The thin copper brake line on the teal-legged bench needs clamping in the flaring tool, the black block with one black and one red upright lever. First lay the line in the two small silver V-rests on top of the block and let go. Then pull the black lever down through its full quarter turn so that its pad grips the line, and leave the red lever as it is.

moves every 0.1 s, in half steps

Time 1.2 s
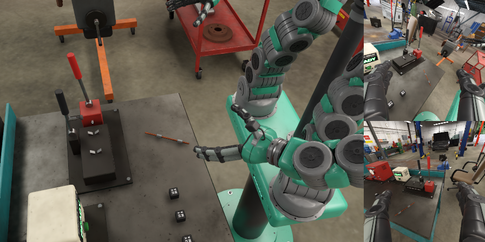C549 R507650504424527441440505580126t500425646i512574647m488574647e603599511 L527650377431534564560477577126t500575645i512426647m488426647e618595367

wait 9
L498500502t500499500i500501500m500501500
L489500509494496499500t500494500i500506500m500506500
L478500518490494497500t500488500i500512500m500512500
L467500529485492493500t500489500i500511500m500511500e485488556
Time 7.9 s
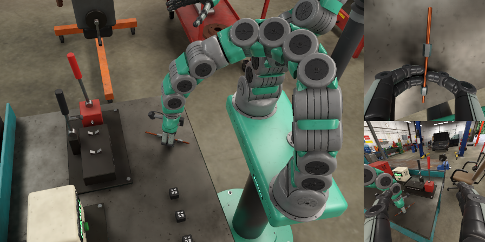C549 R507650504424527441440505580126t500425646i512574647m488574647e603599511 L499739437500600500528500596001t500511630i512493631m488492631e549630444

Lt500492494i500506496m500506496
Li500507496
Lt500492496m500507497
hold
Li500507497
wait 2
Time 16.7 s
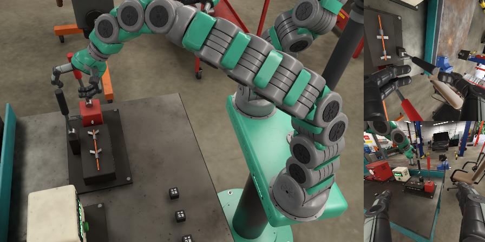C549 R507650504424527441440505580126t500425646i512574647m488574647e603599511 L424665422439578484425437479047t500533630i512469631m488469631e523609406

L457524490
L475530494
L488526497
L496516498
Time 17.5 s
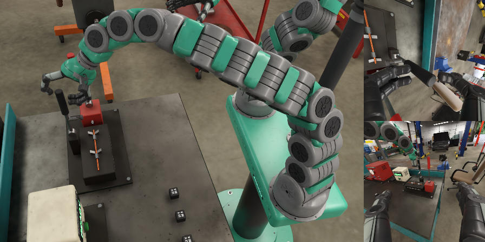C549 R507650504424527441440505580126t500425646i512574647m488574647e603599511 L418670421438577483426436480047t500533630i512469631m488469631e519613407

L500510500
L502510500i500505500m500505500
L508508501t500495500i500505500m500505500
L518508504498500502500t500500499i500505500m500505500
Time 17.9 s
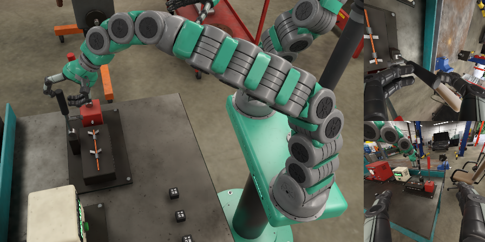C549 R507650504424527441440505580126t500425646i512574647m488574647e603599511 L419672421438576483426436480038t500530631i512475631m488476631e519614406

L529506509498500504500t500499499i500505500m500505500
L545510514499500506500i500505500m500505500
L562514516499500508500t500501499i500505500m500505500
L574524519499500510500t500500499i500505500m500505500
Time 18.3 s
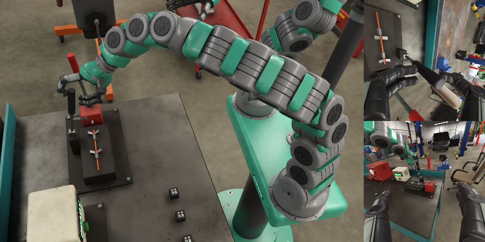C549 R507650504424527441440505580126t500425646i512574647m488574647e603599511 L429675424433572481431430481038t500536631i512481631m488482631e525611402

L580536523497500510500i500505500m500505500e542496478
L583550524497500510500t500497500i500505500m500505500
L579562525497500512500i500505500m500505500
L572578519497500512500i500505500m500505500
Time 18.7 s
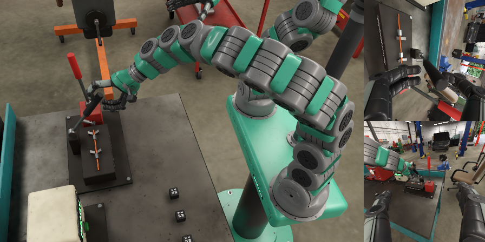C549 R507650504424527441440505580126t500425646i512574647m488574647e603599511 L446686428425563479439423483034t500539632i512487631m488487631e534611401

L562588514497500510500i500505500m500505500
L547592512499500510500i500505500m500505500
L533590509499500510500i500505500m500505500
L519582506499500508500t500496500i500505500m500505500
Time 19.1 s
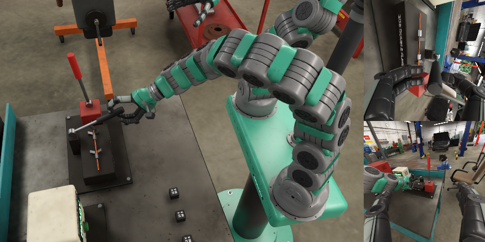C549 R507650504424527441440505580126t500425646i512574647m488574647e603599511 L455702430420556479446417485029t500538631i512492631m488493631e536618409

L508568503496498504500t500495500i500500499m500500499
L502550502498498504500t500492499i500501498m500501498
L498534502t500488498i500503497m500503497
L496520502t500487497i500505497m500505497
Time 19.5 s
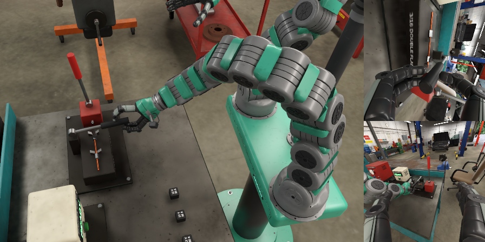C549 R507649504424527441440505580126t500425646i512574647m488574647e603599511 L456713431418552478450415486022t500535631i512495628m488495629e533625413

Lt500488497
hold
hold
L496508500
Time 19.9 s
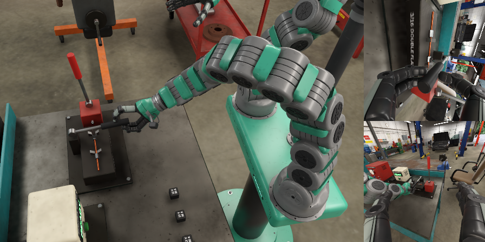C549 R507649504424527441440505580126t500425646i512574647m488574647e603599511 L456713431418552478450415486021t500534631i512497627m488495629e533626413

L496512500498500500500
L496516500
L496518500
L496518500500500498500e493508513
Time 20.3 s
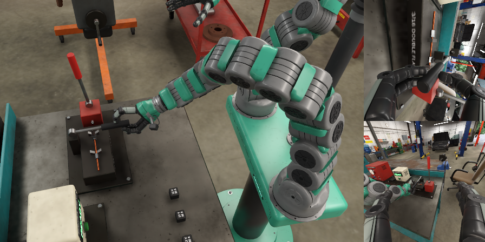C549 R507650504424527441440505580126t500425646i512574647m488574647e603599511 L456714431417551478451414486021t500534631i512497628m488495629e532627414

L494518501
L494518501500500498500
L494522501500500498500
L498498500
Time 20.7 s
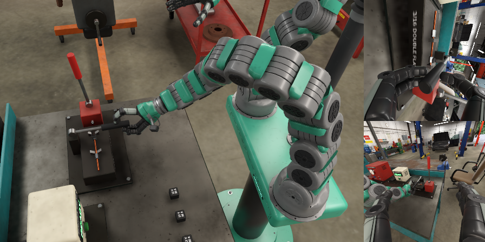C549 R507649504424527441440505580126t500425646i512574647m488574647e603599511 L456716431416549478453413487022t500537630i512498627m488497628e532628416

Lt500488498i500499500m500501499
Li500500501m500502499
Li500503499m500506496
Lt500491497
Li500503498m500507496
L496502500t500495499i500501499m500503498
L496500500t500499500i500499500m500500501
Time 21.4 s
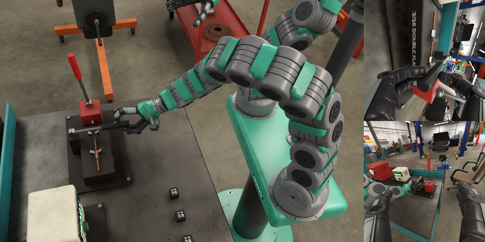C549 R507650504424527441440505580126t500425646i512574647m488574647e603599511 L456715431417550478451414487021t500534631i512497628m488495630e532627415

L500498502t500500501m500499500
L504498502t500502503i500498500m500498500
L513496505t500502503i500497500m500497499
L527496508t500503505i500497500m500497500
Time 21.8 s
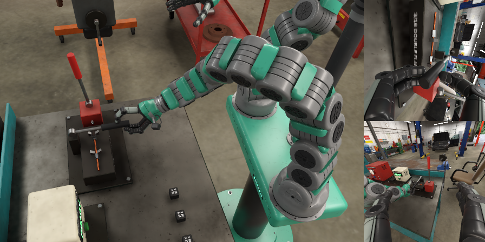C549 R507650504424527441440505580126t500425646i512574647m488574647e603599511 L459714432417551478451414487026t500536634i512494629m488492630e533627415

L543490512t500506511i500485501m500487500
L560482517500498498500t500513511i500476501m500472500e534482503
L570466522502498496500t500517507i500469513m500470511e546470498
L574446521501500492500t500519503i500472517m500474516e552456481
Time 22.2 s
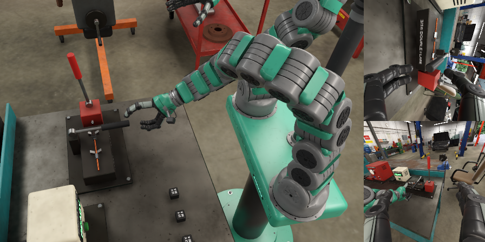C549 R507650504424527441440505580126t500425646i512574647m488574647e603599511 L470711435418552478450415486061t500549645i512472634m488469634e540623415

L568434520503500488500t500520501i500476513m500478513
L554426517505498487500i500486505
L539430510503498486500t500506499i500492501m500493501
L527434506503498488500t500499499
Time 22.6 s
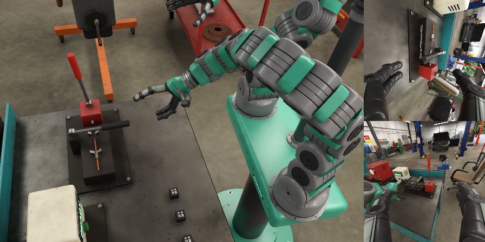C549 R507650504424527441440505580126t500425646i512574647m488574647e603599511 L483695438424561479441421484103t500568646i512447646m488447646e548614406

L516450504503500490500t500496499
L511462505501500492500t500496500m500499500
L504476502t500496500
Lt500496500
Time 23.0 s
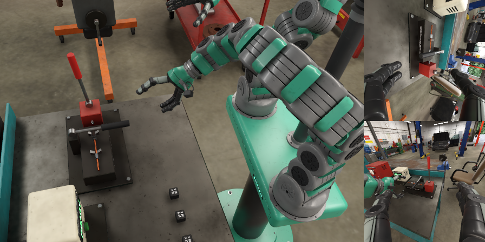C549 R507650504424527441440505580126t500425646i512574647m488574647e603599511 L485688439427565480437424483100t500563645i512446646m488446646e550610401

L500498500500500500500t500496500
L500500500t500496500
Lt500495500
hold
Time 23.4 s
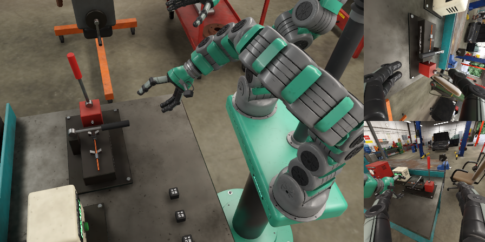C549 R507650504424527441440505580126t500425646i512574647m488574647e603599511 L485688439427565480437424483094t500557645i512446646m488446646e550610401

hold
hold
hold
hold
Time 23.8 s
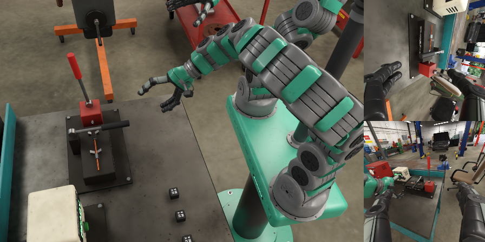C549 R507650504424527441440505580126t500425646i512574647m488574647e603599511 L485688439427565480437424483093t500556645i512446646m488446646e550610401

hold
hold
hold
hold
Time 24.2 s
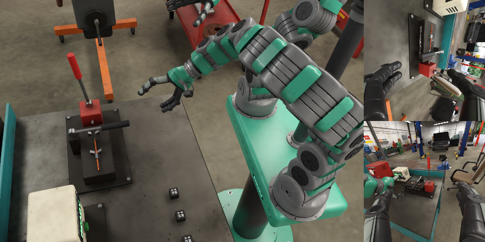C549 R507650504424527441440505580126t500425646i512574647m488574647e603599511 L485688439427565480437424483093t500556645i512446646m488446646e550610401

done
